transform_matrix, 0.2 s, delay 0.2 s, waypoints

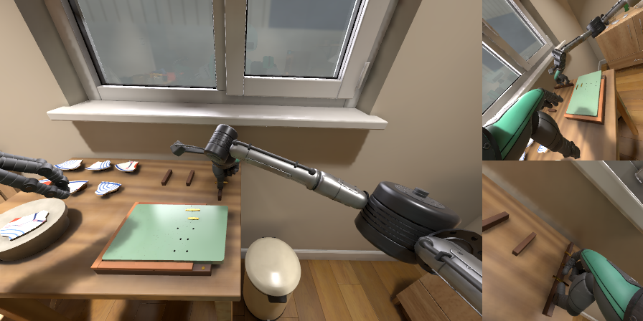R 648 5 22, -1 1 -100, 99 -10 -1, 7, tips 17 31 107, 18 63 108, 7 43 74, -10 40 66, -22 39 59. L 433 310 167, 13 -22 -97, -52 82 -25, 93, tips 15 8 124, 21 -101 126, 4 -101 126, -13 -102 122, -28 -102 104. Base. Camera 229 -9 388, 83 -9 -56, -9 -100 3
right matrix: 0.102 0.995 -0.013 0.648 0.995 -0.102 0.009 0.005 0.008 -0.014 -1.000 0.022; gripper: 0.007; thumb: 0.017 0.031 0.107; index: 0.018 0.063 0.108; middle: 0.007 0.043 0.074; ring: -0.010 0.040 0.066; little: -0.022 0.039 0.059
left matrix: -0.847 -0.516 0.130 0.433 -0.532 0.818 -0.219 0.310 0.007 -0.255 -0.967 0.167; gripper: 0.093; thumb: 0.015 0.008 0.124; index: 0.021 -0.101 0.126; middle: 0.004 -0.101 0.126; ring: -0.013 -0.102 0.122; little: -0.028 -0.102 0.104
base: 0.000 0.000 0.000

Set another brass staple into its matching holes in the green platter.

right matrix: 0.103 0.995 -0.011 0.648 0.995 -0.103 0.010 0.003 0.009 -0.012 -1.000 0.016; gripper: 0.008; middle: 0.007 0.044 0.072; little: -0.021 0.040 0.059
left matrix: -0.848 -0.513 0.130 0.432 -0.529 0.819 -0.220 0.309 0.007 -0.255 -0.967 0.166; thumb: 0.015 0.007 0.124; ring: -0.013 -0.101 0.121
base: 0.000 0.001 0.000
